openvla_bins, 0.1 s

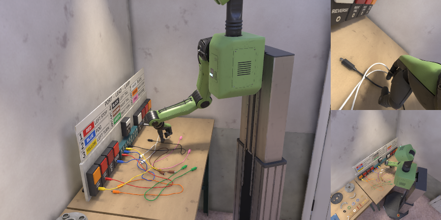R 3 178 1778, 21 90 37, 40 -43 81, 11, tips 17 29 106, 17 65 108, 6 43 74, -10 40 66. Base. Camera 877, -4 -92 -39

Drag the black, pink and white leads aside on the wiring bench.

124 130 131 127 126 129 21 128 128 128 128 127 128 128 128 128 128 128 128 128 128 128
